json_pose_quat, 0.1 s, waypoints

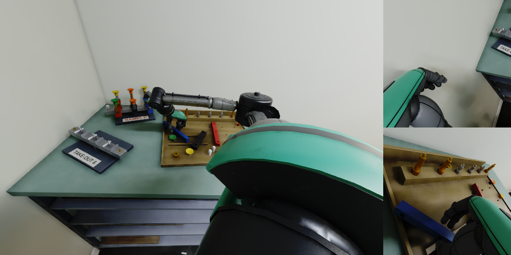R 447 -478 909, 0 0 -100, -17 -99 0, 30, tips 15 25 124, 24 69 125, 6 69 125, -10 40 66, -21 39 59. L 391 129 1192, 0 0 -100, -100 0 0, 96, tips 15 12 123, 21 -106 124, 4 -106 125, -13 -107 122, -28 -104 102. Base. Head -55 31. Camera 110 -74 1303, 41 -70 -58, -81 -57 11
{"right": {"position": [0.447, -0.478, 0.909], "rotation": [0.001, -0.997, 0.083, 0.001], "gripper": 0.030, "thumb": [0.015, 0.025, 0.124], "index": [0.024, 0.069, 0.125], "middle": [0.006, 0.069, 0.125], "ring": [-0.010, 0.040, 0.066], "little": [-0.021, 0.039, 0.059]}, "left": {"position": [0.391, 0.129, 1.192], "rotation": [0.002, -0.707, 0.707, 0.000], "gripper": 0.096, "thumb": [0.015, 0.012, 0.123], "index": [0.021, -0.106, 0.124], "middle": [0.004, -0.106, 0.125], "ring": [-0.013, -0.107, 0.122], "little": [-0.028, -0.104, 0.102]}, "base": [0.000, 0.000, 0.000], "head": [-0.961, 0.550]}

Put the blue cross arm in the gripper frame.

{"right": {"rotation": [0.001, -0.997, 0.081, 0.001], "gripper": 0.023, "thumb": [0.015, 0.031, 0.124], "index": [0.024, 0.064, 0.125], "middle": [0.006, 0.063, 0.125], "little": [-0.021, 0.039, 0.060]}, "left": {"rotation": [0.000, -0.707, 0.707, 0.000]}, "head": [-0.956, 0.550]}
